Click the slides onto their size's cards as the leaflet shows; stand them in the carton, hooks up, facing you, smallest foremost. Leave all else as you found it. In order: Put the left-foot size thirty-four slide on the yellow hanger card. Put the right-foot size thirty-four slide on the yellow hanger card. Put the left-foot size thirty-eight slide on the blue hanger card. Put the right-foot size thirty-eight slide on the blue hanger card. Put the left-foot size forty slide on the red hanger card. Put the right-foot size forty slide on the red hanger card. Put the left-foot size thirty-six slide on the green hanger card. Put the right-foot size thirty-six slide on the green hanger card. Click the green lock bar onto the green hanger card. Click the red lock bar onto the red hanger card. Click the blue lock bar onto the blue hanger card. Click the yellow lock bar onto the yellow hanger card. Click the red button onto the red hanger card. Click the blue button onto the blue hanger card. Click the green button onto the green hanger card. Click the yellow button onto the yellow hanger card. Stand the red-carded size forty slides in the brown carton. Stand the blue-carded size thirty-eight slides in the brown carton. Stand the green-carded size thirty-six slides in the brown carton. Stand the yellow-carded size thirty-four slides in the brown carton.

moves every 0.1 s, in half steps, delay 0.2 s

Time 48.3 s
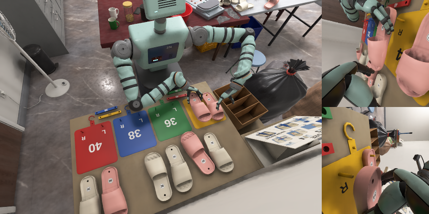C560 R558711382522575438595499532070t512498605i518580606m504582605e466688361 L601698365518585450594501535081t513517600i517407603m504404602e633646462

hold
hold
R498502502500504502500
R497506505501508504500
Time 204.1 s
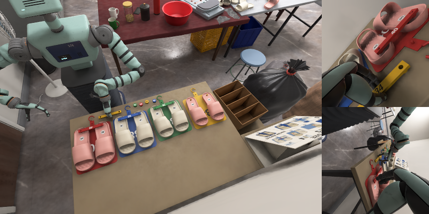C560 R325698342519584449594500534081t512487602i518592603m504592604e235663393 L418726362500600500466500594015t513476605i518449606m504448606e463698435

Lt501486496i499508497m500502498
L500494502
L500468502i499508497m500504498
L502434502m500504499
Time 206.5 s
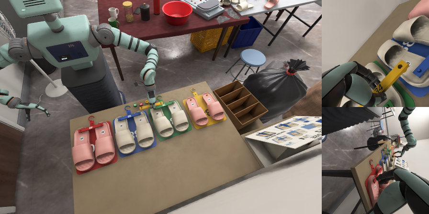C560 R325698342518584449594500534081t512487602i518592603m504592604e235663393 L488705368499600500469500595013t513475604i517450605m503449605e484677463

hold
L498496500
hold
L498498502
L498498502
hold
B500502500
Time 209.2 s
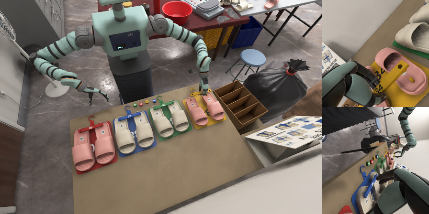C560 R408698370518584449594500533081t512487602i518592603m504592604e317663421 L571706395498600499469500595013t513475604i517450605m503449605e566677489

hold
hold
hold
hold
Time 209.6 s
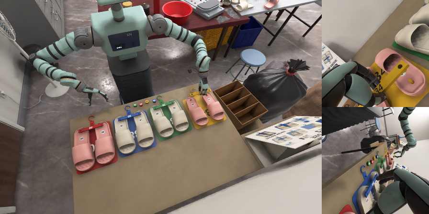C560 R407698369518584449594500534081t512487602i518592603m504592604e317663421 L569705395499600500469500595013t513475604i517450605m503449605e567677490

hold
hold
L499520504
L501540508t500488497i500508498m500505498
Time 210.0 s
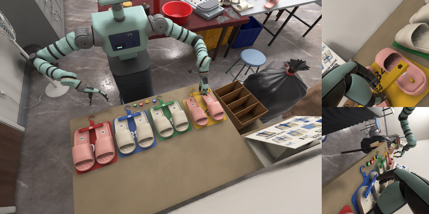C560 R407698369518584449594500534081t512487602i518592603m504592604e317663421 L570705395498600499469500595013t513475604i517450605m503449605e567677490

L503540508500498498500
L501530504
L498516500
hold
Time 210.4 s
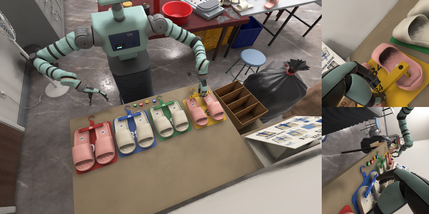C560 R407698369518584449594500534081t512487602i518592603m504592604e317663421 L570713396499600500468500595013t512475604i518450605m503449605e565681491

hold
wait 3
L501496504
hold
L500496502
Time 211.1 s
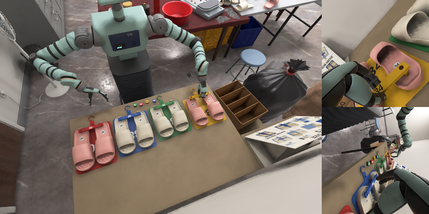C560 R407698369518584449594500534081t512487602i518592603m504592604e317663421 L570715396499600499468500595013t512475604i518450606m503449605e564682491

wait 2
L500504502498498502500
L502512502498494502500
L500516502
L498514502
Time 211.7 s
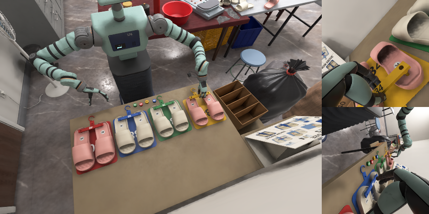C560 R407698369518584449594500534081t512487602i518592603m504592604e317663421 L570715396498600499468500595013t512475604i518450606m503449605e564682492

L500508502
hold
hold
hold
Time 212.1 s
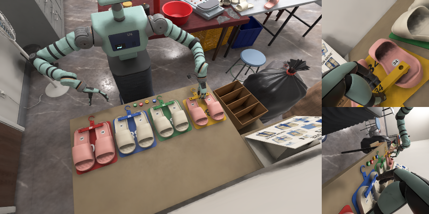C560 R407698369518584449594500534081t512487602i518592603m504592604e317663421 L571719396498600499466500594013t512475604i518450606m503449605e563684492

L498502502t501494499i500504499m500502499
L498508502t500501500i500501500m500501500
Li500499500m500499500
L499498504t500501500i500498500m500498500
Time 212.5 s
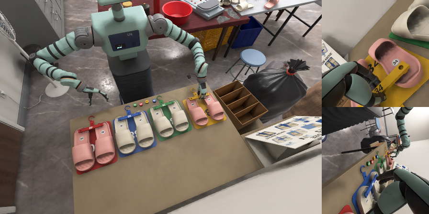C560 R407698369518584449594500534081t512487602i518592603m504592604e317663421 L571719396498600499466500594014t512476604i518450606m503449605e563684492

L497498505t500501500i500497500m500497500
L498496502t500503500i500497500m500497500
L500486502i500496500m500496500
L500474502t501495500i500505500m500503500
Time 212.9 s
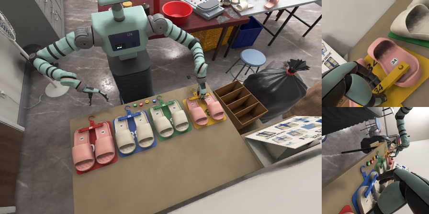C560 R407698369518584449594500534081t512487602i518592603m504592604e317663421 L570720396498600499466500594018t512477605i518447606m503447605e563685492

L498478500t501493500i500507500m500505500
L498488502
L500494502t500494500i500508499m500506500
Lt500495500i500507500m500506500
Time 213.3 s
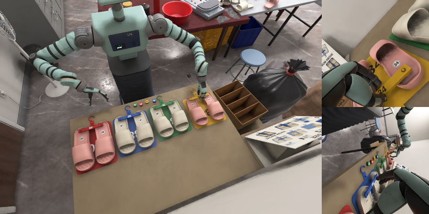C560 R407698369518584449594500534081t512487602i518592603m504592604e317663421 L570717396498600499466501594015t513476605i518449606m503447606e564683492

Lt500495500m500506500
L498500502t500495500m500506500
L498514502t500495500
L498528502t500496500m501501500
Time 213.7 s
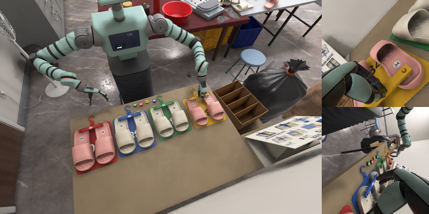C560 R407698369518584449594500534081t512487602i518592603m504592604e317663421 L570716396498600499466500594002t513470605i518457606m503454606e564683492

L499528504t500494498i499504499m501502499
Lt501490496i499507497m501504498
L504526499t502489495i499510496m500505498
hold
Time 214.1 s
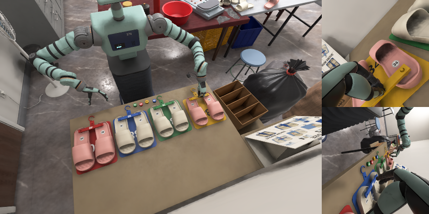C560 R406698370519584449594500534081t512487602i518592603m504592604e317663421 L570717397499600498466501594000t512465604i518457606m504457605e563684492

R510498498502502500500t500505502i499497502m500497501 L504520499
R531502503506510501500t500510502i499492503m500491501 L504492499500500502500
R557508510514518499500t500513502i500488502m500488501 L502460498t502489496i499507497e509484496
R576512517520524498500i500490501m500488500e545540443 L492422499500502500500t502497498i499500499m500496500e517466493
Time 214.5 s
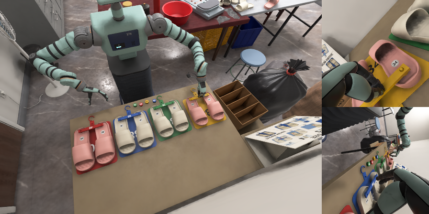C560 R407698370518584449594499533081t512487602i518592603m504592604e317663420 L570717397498600499466501594000t512465604i518459605m503460604e563684492

R583514522522528498500t500510500i500490500m500488500e563558434 L472408505500508498500t501511501i501487501m500486501
R586514525524532498500t500512500i500489500m500488500e577564433 L439430509500516498500t501520501i500480501m499479501
R588516525524532498500t500511500i500487500m500488500e588564437 L410464508500524500500t500520501i501481500m500484500
R591516522524532498500t500507500i500492500m500493500e596558444 L397482506500526500500i499486500m500487500
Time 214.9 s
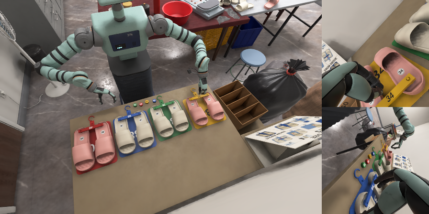C560 R422702372510590459599496516065t513501604i518579605m504578605e327671409 L568705396498600499468501595000t512465603i518456605m503456605e567677491

R591516520526532497500i500498500m500499500e601554451 L394490507500528500500
R589516521526532497500t500501500i500498500m500498500e603548461 L394492507500528500500t500503500i499497500
R589518521524532498500t500503500i500496500m500497500 L394492509500528502500
R589518521524530498500t500501500i500498500m500499500 L394490509500530502500
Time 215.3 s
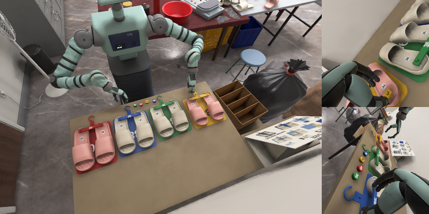C560 R441706378503597475599495490044t513511604i518568605m504567605e347683396 L547700397499600499486501599035t512484604i518437606m503437605e567676488

R585518521524530498500t500507500i500496500m500498500 L394490509502528500500
R568520518518526497500t501500500i500499500m499500500 L404492507502524500500e486514448
R549522513514518498500t500504500i500497500m500498500 L422492506500522502500e484518456
R526514508508510499500t500499500i500501500m500499500 L452494505e489510475
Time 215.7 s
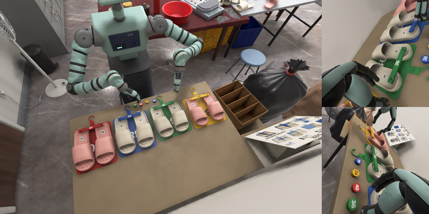C560 R461711382499600493594498466040t513513605i518565605m504566605e369691391 L524698399500600500507500600037t512486604i518436606m503436605e566678480

Ri500501500 L482496503500504500500
R498498502i500501500
hold
hold
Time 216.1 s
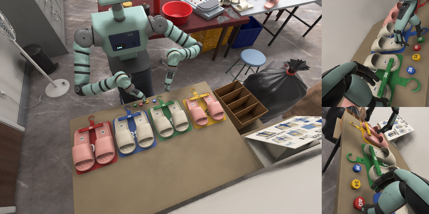C560 R468714384500600500590500457037t513515605i518564605m504564605e377693392 L514698399500600500517500599037t512486604i518436606m503436605e564680474

hold
R496498499 L498498498
hold
hold
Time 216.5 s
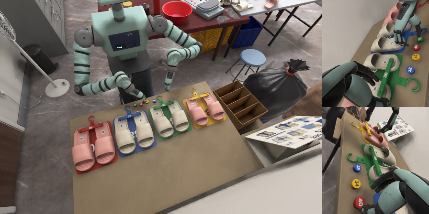C560 R468715384500600500590500457038t513514605i518564605m504564605e377694392 L514698399500600500517500599037t512486604i518436606m503436605e564680474

R498496500
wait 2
R500510502500510500500
R500524502500520500500
R500536502500520500500
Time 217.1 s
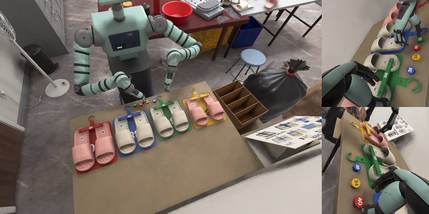C560 R468714384500600500590500457038t513514605i518564605m504564605e376693392 L513698399500600500517500599037t512486604i518436606m503436605e564680474

R500542502498514500500
R498536502498508500500
R498526500t500503500i500497500m500497500
R498514500t500505500i500495500m500495500
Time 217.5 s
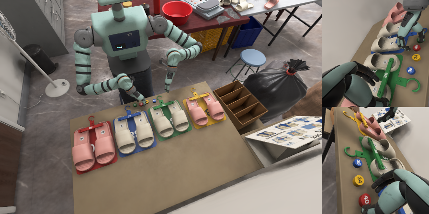C560 R468722384500600500584500446038t513514605i518564605m504564605e377698396 L514698399500600500517500599037t512486604i518436606m503436605e564680474

Rt500505500i500495500m500495500
R498498502t500505500i500495500m500495500
Rt500505500i500495500m500495500
Rt500505500i500495500m500495500
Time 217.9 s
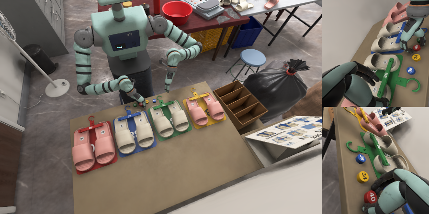C560 R468726384500600500583500445031t513517605i518560605m504560605e377700398 L513698399500600500517500599037t512486604i518436606m503436605e564680474

Rt500505500i500495500m500495500
Rt500505500i500495500m500495500
Rt500502500i500499500m500499500
Rt500506498i500498499m500499499
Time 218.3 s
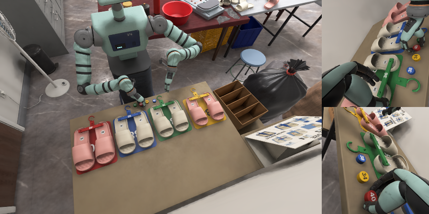C560 R468726384500600499583500445022t513521605i518555605m504555605e377700398 L513698399500600500517500599037t512486604i518436606m503436605e564680474

R498500500t501511497i500495498m500498498
R498494500t501513496i500493498m500497498
R496466501t501511497
R491438497500498498500t500509498m500496499
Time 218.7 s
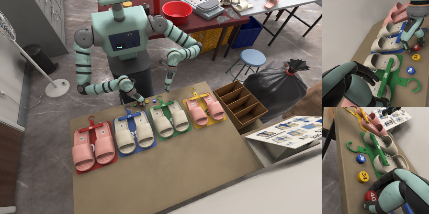C560 R468726384500600500583500445020t513522605i518554605m504554605e377700398 L513698399500600500517500599037t512486604i518436606m503436605e564680474

R465432486500492500500t500506499i499495499
R436442473500486500500t500508498i499494498
R416466462500480500500t501510498e416466495
R405488456500476500500t501511497i500493498e404470511
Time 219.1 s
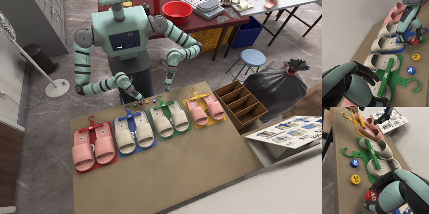C560 R465716382500600499585500447019t513523604i518554605m503554605e374695394 L514698399500600500517500599037t512486604i518436606m503436605e564680474

R402496455500476500500i500494498e404468519
R403496457500476500500e411464524
R403498457500476500500m500496498e419464527
R403500457500478500500e432464529 L498498502
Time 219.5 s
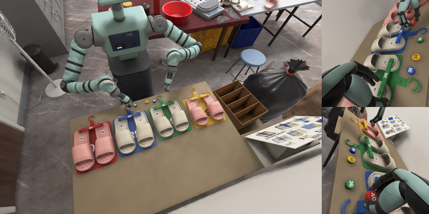C560 R446712373501600499592499462018t513523604i518553605m503554605e354688395 L513698399500600500517500599037t512486604i518436606m503436605e564680474

R405498456500478500500e444466526
R405498456500476500500e453468523
R405498456498476500500e465474519
R405498456498476502500e474478513
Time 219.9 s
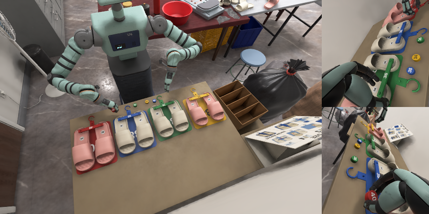C560 R424712363502600499598498479018t513523604i518553605m503554605e338680401 L513698399500600500517500599037t512486604i518436606m503436605e564680474

R405498456500476502500
R407502458500478500500
R423520465498482500500
R443540476498486502500
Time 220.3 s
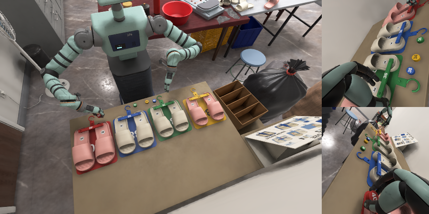C560 R403712352502600499600498497017t513524604i518553605m503554605e331675405 L513698399500600500517500599037t512486604i518436606m503436605e564680474

R469544487
R491538497500496502500
R500520502t500508498i499496499
R501504504t499506498i499497499m501496499
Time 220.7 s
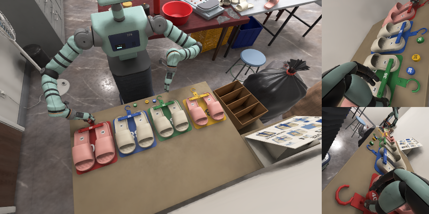C560 R390719346503600499600497507017t513524604i518553605m503554605e331676406 L513698399500600500517500599037t512486604i518436606m503436605e564680474

hold
hold
Rt500507499
hold
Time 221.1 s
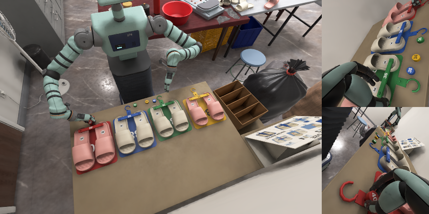C560 R390722346502600499600498508018t512523604i518553605m503554605e332678406 L513698399500600500517500599037t512486604i518436606m503436605e564680474

R502496502
R503496504
hold
hold
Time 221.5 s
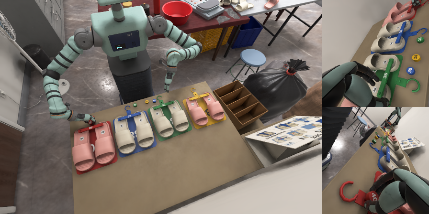C560 R390722346502600499600498508018t512523604i517553605m504554605e332678406 L513698399500600500517500599037t512486604i518436606m503436605e564680474

hold
R497500505
R495504507
R497508505
R499510504
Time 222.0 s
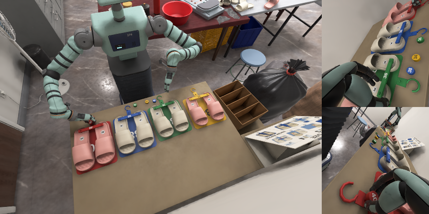C560 R390723347502600499600498508018t512523604i517553605m504554605e332678406 L513698399500600500517500599037t512486604i518436606m503436605e564680474

R500506502
hold
Rt501508498
hold
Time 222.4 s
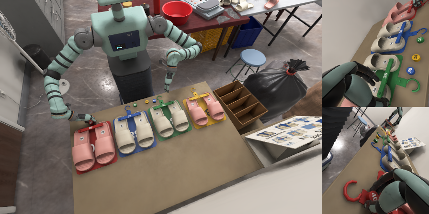C560 R390725347502600499600498508018t512523604i517553605m504554605e332679407 L513698399500600500517500599037t512486604i518436606m503436605e564680474

Rt501506499i500498500m500497499
R500498502t500502500i500499500m500499500
R500500502t500499500i500501500m500501500
R502500498t500498500m500501500
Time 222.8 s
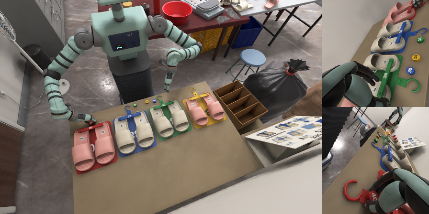C560 R390725347502600499600498508018t513523604i517553605m504555605e332679407 L513698399500600500517500599037t512486604i518436606m503436605e564680474

R503498493t500498500i500502500m500502500
Rt500497500i500503500m500503500
R502494500t499495500i500506500m500506500
R500484502t500496500
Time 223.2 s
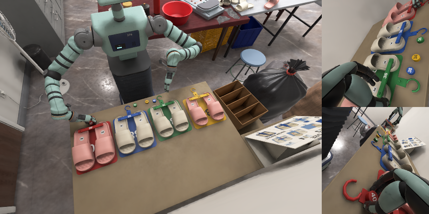C560 R390725346502600499600498508022t513521605i518554605m504556605e333679406 L513698399500600500517500599037t512486604i518436606m503436605e564680474

R500474502t500505500i500498501m500496500
R500478502m500495500
R500488502t500507500i500495500m500495500
Rt500506500i500493500m500494500
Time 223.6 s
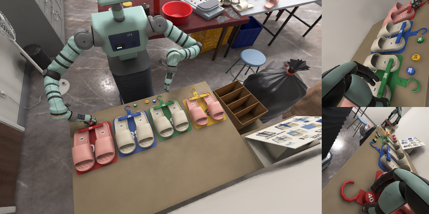C560 R390723346502600499600498508030t512518605i518559605m504560605e332678406 L513698399500600500517500599037t512486604i518436606m503436605e564680474

R500496502t500505500i500493500m500495500
Rt500505500i500494500m500494500
Rt500505500i500493500m500494500
Rt500505500i500493500m500494500
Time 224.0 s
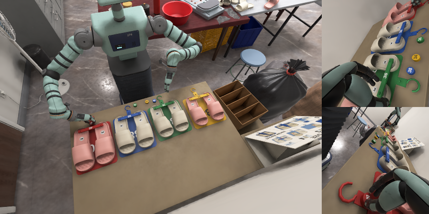C560 R390722346502600499600498508014t513526605i518552606m504553606e332677406 L513698399500600500517500599037t512486604i518436606m503436605e564680474

R500498502t500505500i500493500m500494500
R500510502t500506500m500494500
R500522502m500497499
R498520502t500506498i500496499m500498499
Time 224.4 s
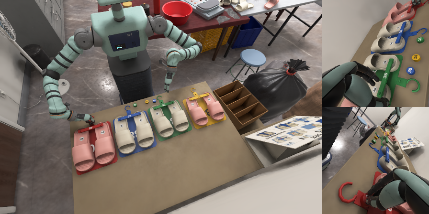C560 R390722346502600499600498508001t513531605i518544606m504546606e332677406 L513698399500600500517500599037t512486604i518436606m503436605e564680474

Rt500508497m500497498
Rt501510497i499494498m500497499
R502518500t502513496i499493497m500496499
R502512502 L497498496
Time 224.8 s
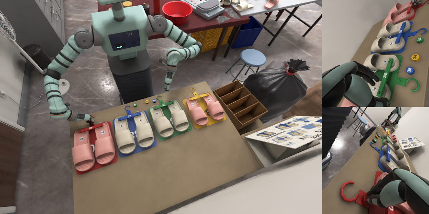C560 R390723346502600499600498508000t512534605i518541605m504542605e333678405 L513698400500600500517500599037t512486604i518436606m503436605e564680473

R502488502t501510497i499494498m500498500 L482508493
R502454502i499495498m500499499 L463520488
R500416502t501505498i499497498m500500499 L447528485
R499398506t501501499i500498499m500501500 L436534485
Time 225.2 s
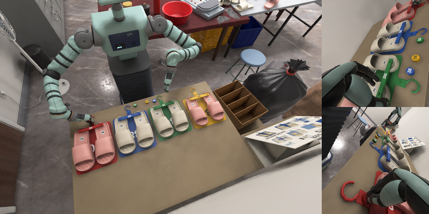C560 R390722346501600499600499508000t512536605i518542605m503540605e333677405 L512699398500600500517500599037t512486604i518436606m503436605e563681472

R499404506500500500500t501495500i501505501m500506501 L432536484
R500422502t500485500i501515501m500514501 L434538481e447546463
R500456500t500479500i501522500m500522500 L450538485
R500486502i499519499m500516500 L468534492
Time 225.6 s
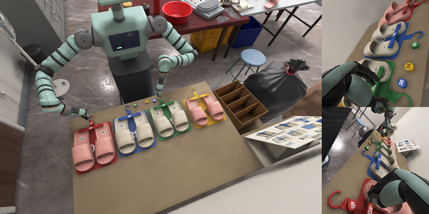C560 R390703346502600499600499508000t512534604i518543605m503542605e329666403 L498707394500600500517500599038t512486604i518436606m503436605e555689463

Rm500513500 L486520499
hold
hold
hold
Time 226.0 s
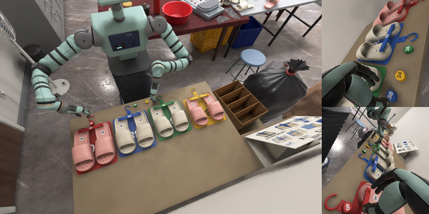C560 R390698346502600499600498508036t512515604i518564605m503562605e328663403 L490715391500600500517500599038t512486604i518436606m503436605e548695460

L500498502
hold
L502512502
L504540501
L504552501
